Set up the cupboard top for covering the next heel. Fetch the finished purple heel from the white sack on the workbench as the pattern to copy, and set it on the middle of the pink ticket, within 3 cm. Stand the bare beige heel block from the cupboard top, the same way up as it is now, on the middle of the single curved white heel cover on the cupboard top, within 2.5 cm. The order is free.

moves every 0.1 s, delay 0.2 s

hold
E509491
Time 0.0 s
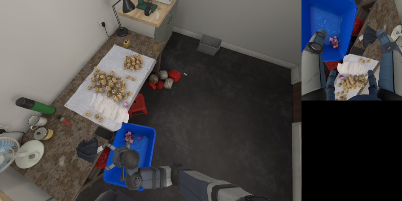C569 R450676231454589495432468566150t500414647i586500647m500586647r414500647e530638215 E436569

E528471
E546452
E549449
E535464
hold
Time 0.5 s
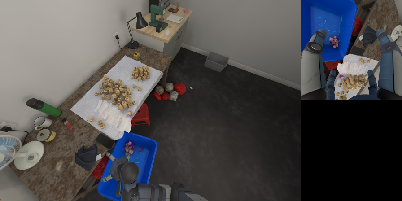C561 R450678234454589501440468573150t500414647i586500647m500586647r414500647e527640209 E443561

hold
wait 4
Rt500499499i500500499m500500499r500500499
Rt500510503i487500504m500487504r513500504
Rt500518506i485500505m500485505r515500505
Rt500519505i485500504m500485504r515500504
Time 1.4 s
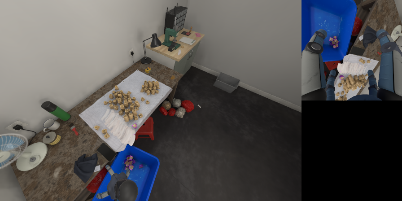C556 R450679237454589505447468579150t500414647i586500647m500586647r414500647e525641206 E448556

Rt500514503i484500503m500484503r516500503
Ri484500503m500488502r516500503
Rt500506500i484500502m500489501r516500502
Rt500506500i486500501m500492500r516500501
Rt500507500m500494500r516500500
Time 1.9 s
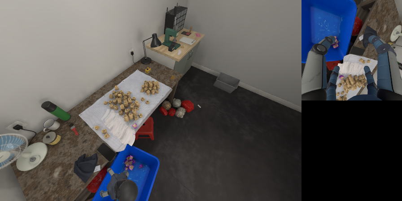C556 R450679237454589505447468579114t500435652i564500652m500565652r436500652e525641206 E448556

Rt500507499i493500499m500495499r516500499
Rt500508498i495500499m500495499r516500498
Rt500508498i495500499m500495499r515500498
R500500501t500509497i495500499m500495499r515500497
R501501507501503499500t500510496i495500498m500495498r515500496
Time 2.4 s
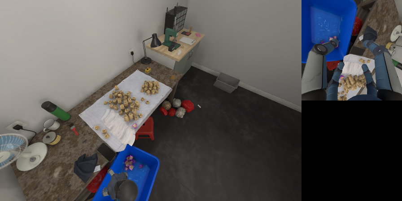C556 R450679237454589505447468579093t500445651i549500652m500555652r459500652e525641206 E448556

R501502515502506499500t500508497m500495499r515500496
R502503525503510499500t500505498i496500498m500495498r514500495
R502503535504514498500i496500498m500495498r514500494
R504503541504516498500i495500498r514500494
R506503543505517499500i495500498m500496498r513500493e499499506
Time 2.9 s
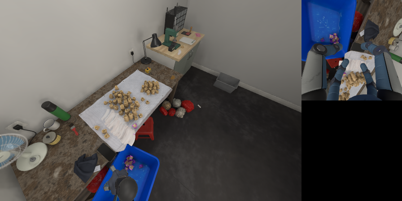C556 R451680244456589512454467582074t500458647i542500650m500548650r480500647e523641207 E448556

R505502544505518500500i496500498r513500492e504500505
R506502543505518502500m500498499r512500492
R505499544506517503500r512500491
R506499543506517504500r511500491
R506499543505517506500r511500490
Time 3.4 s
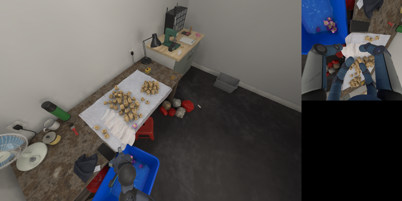C556 R453682268464588532482460590067t500459647i536500647m500542647r499500637e523641210 E448556

R507499542505517507500r510500490
R506498541505516508500r509500490
R505498540504515509500r509500489
R507499538503514510500r507500491
R506499536503514512500r504500492
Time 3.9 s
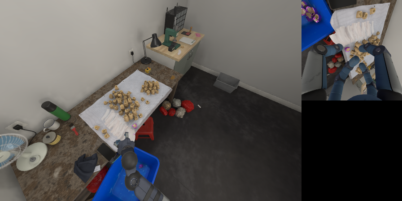C556 R457681292468580550515452586067t500459647i536500647m500542647r515500623e521640215 E448556

R505499533502513513500r502500494
R505500531501512514500r501500495
R505500529500511515500r501500495
R505500525499510515500r501500495
R505500522499509515500r500500495
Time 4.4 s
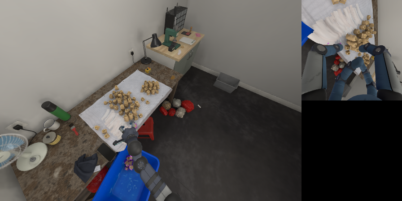C556 R459680312466571562547456577067t500459647i536500647m500542647r521500612e522639221 E448556

R505501520498508516500r500500495
R505501518497508516500r500500495
R505500516496507516500r500500495
R504500512495506516500r500500495
R505500510495505515500r500500495
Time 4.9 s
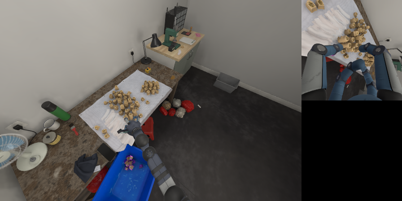C556 R462680325457562566570477567067t500459647i536500647m500542647r522500604e524637227 E448556

R503500507496504511500r499500495
R502500505498502507500r499500496
R501500502499501503500r499500496
hold
hold
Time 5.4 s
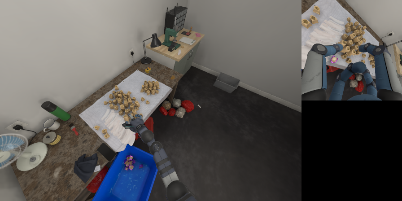C556 R463680330449556565579499562067t500459647i536500647m500541647r521500597e526637231 E448556

R500500500500500500500r500500499
R500503500e500504500
R500509500e500509500
R500515500e500515500
R500519500e500519500
R500524500e500521500
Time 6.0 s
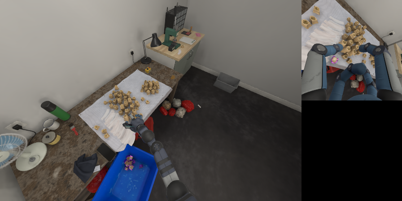C556 R464680330449556565579500561067t500459647i536500647m500541647r521500594e526637231 E448556

R500526500e500521501
R500522500e500521500
R500521500e500521500
R500522500e500521500
R500521500e500521500
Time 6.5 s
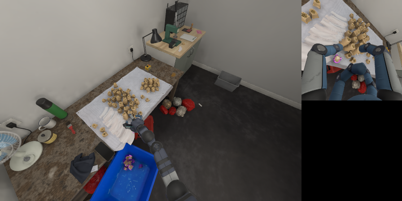C556 R464682330449556565579500561067t500459647i536500647m500541647r521500594e526637231 E448556

R500520500e500521500
R500520500e500521500
R500520500e500521500
R500520500e500521500
R500520500e500521500
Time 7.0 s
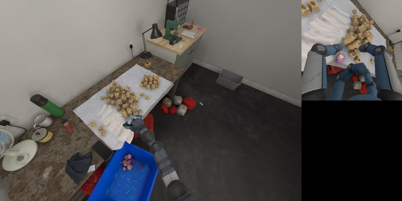C556 R464682330449556565579500561067t500459647i536500647m500541647r521500594e526637231 E448556

R500521500e500521500
R500521500e500521500
R500519500e500521500
R500514500e501520499
R500508500e501513499
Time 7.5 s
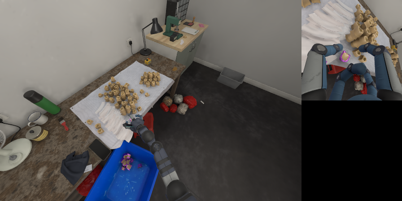C556 R464682330449556565579500561067t500459647i536500647m500542647r521500594e526637231 E448556

R500502500
hold
hold
hold
hold
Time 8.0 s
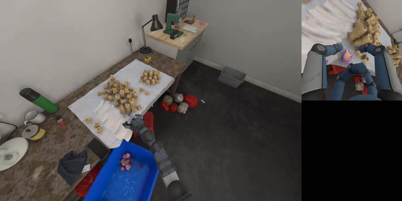C556 R464680330449556565579500561067t500459647i536500647m500541647r521500594e526637231 E448556

R500506504
R499513508499499499500
R499519513
R498523514498499499500
R498524511
R498521507
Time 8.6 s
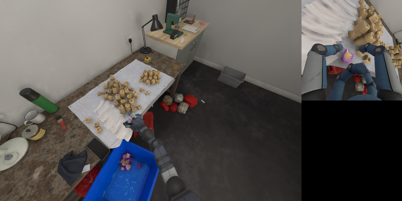C556 R463685333449557564578500562067t500459647i536500647m500541647r521500594e525635235 E448556

R499518503
R499514502
R499507501
hold
R500501499
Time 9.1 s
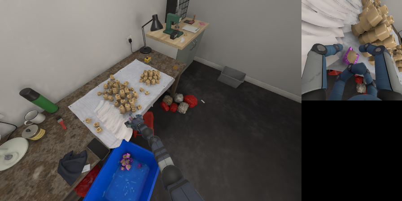C556 R462696337449558563578500563067t500459647i536500647m500541647r521500594e521629245 E448556

hold
hold
Rt500510500m500490500
Rt500514501m500494502
Rt500514500m500494502
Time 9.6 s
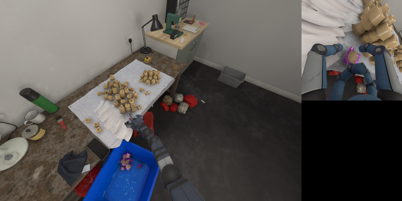C556 R462696337449558563578500563066t500459647i536500647m500541647r521500594e521629245 E448556

Rm500494502
Rm500492501
Rm500491500
Rm500489498
Rm500489497
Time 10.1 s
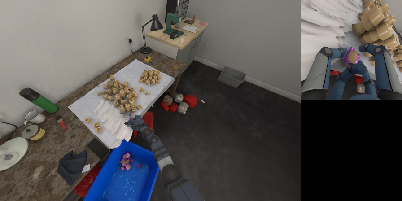C556 R462696337449558563578500563041t500474647i536500647m500531649r521500594e521629245 E448556

Rm500489497
Rm500488497
Rt500503499m500488496
Rt500506498m500487495
R500499500t500509497
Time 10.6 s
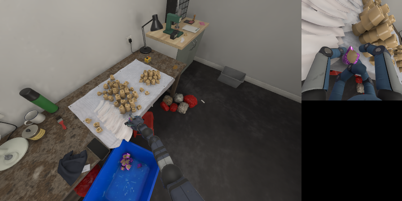C556 R462696337449558563578500563034t500472647i536500647m500521648r521500594e521629245 E448556

R501492499t500512495
R502484498500501500500t500515494
R504474497500502500500
R505465496501503500500
R511460497501505500500
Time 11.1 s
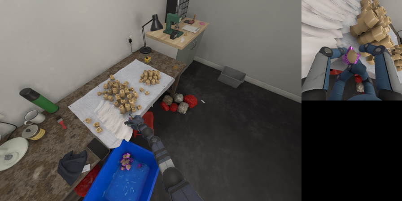C556 R463691336450559564579500562032t500474647i536500647m500522648r521500594e522631242 E448556

R518461500501507501500
R527464505501508501500
R534469509501509500500
R539474512501510500500
R542479513501511500500
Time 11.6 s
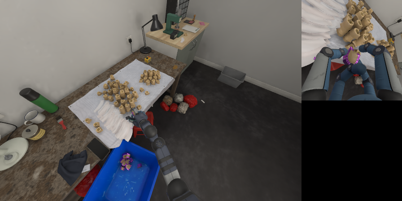C556 R473671337457557570585500552032t500475646i536500647m500524649r521500594e527636233 E448556

R543480513501511500500
R543480513501511500500
R543480514501511500500
R543479514500511500500
R543479514500511500500
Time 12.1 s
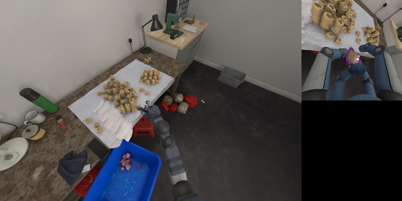C556 R497659344472556578594499534032t500475646i536500647m500524649r521500594e532637232 E448556

R543480514501510500500
R543480513501510500500
R543479513501511500500
R541481513500510500500
R537483512500509500500
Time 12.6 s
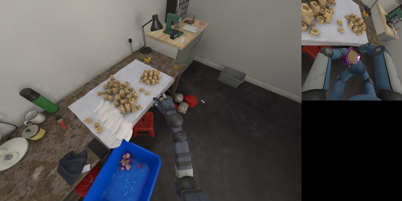C556 R521647352488555583599500515032t500476646i536500647m500524649r521500594e536635237 E448556

R528487509501507500500
R518492505501505500500
R510496502
hold
hold
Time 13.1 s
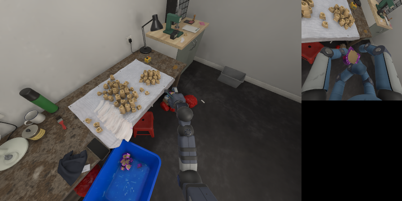C556 R537640357499554584600500501032t500476646i536500647m500524649r521500594e539632243 E448556

hold
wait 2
B501497500
B502492500
B503486500
B504480500
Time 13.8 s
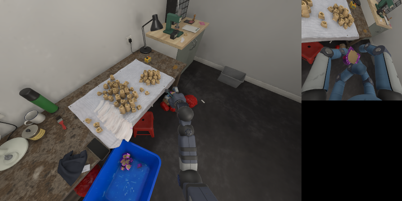C556 R537640357499554584600500501032t500476646i536500647m500524649r521500594e539632242 E448556

B505474500
B506469500
B507464500
B508459500
B509454500
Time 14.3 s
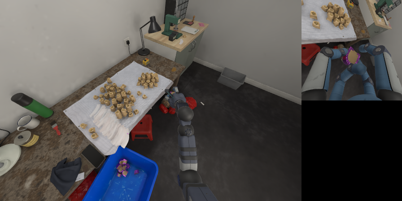C556 R537640357499554584600500501032t500476646i536500647m500524649r521500594e538632241 E448556

B510450500
B511446500
B512443501
B512440501
B512437500
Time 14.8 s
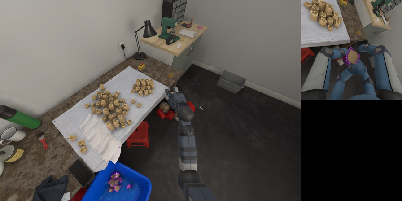C556 R537640357499554584600500501032t500476646i536500647m500524649r521500594e538632240 E448556

B513434500
B514432500
B514430500
B514429500
B514429500
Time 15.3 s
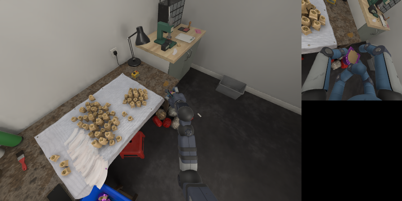C556 R537640357499554584600500501032t500476646i536500647m500524649r521500594e537632239 E448556

B514430500
B514430500
B514430500
B514432501
B513434501
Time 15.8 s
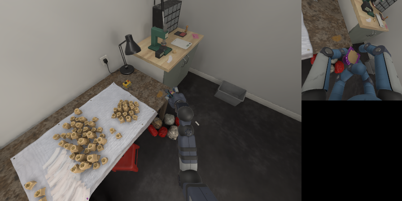C556 R538640357499554584600500501032t500476646i536500647m500524649r521500594e539632243 E448556

B513436500
B512438500
B512442500
B511446500
B510449500
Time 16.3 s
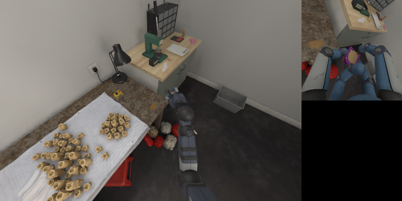C556 R537640357499554584600500501032t500476646i536500647m500524649r521500594e537632239 E448556

B509453500
B508458500
B508463500
B507468500
B505474500
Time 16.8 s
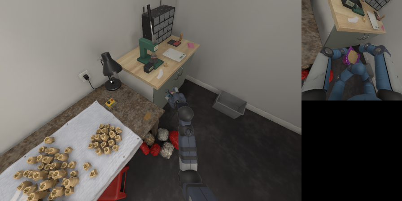C556 R538640357499554584600500501032t500476646i536500647m500524649r521500594e538632241 E448556

B504479500
B503484500
B502490500
hold
B501497500
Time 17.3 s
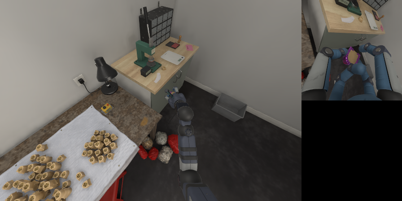C556 R538640357499554584600500501032t500476646i536500647m500524649r521500594e539632242 E448556

B501493500
B503487500
B504480500
B505474501
B506469501
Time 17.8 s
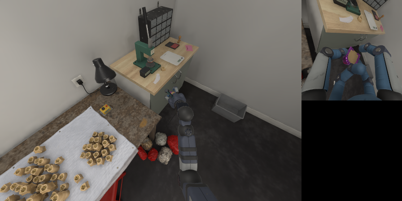C556 R537640357499554584600500501032t500476646i536500647m500524649r521500594e539632242 E448556

B507465500
B508460500
B509455500
B509450500
B510447500
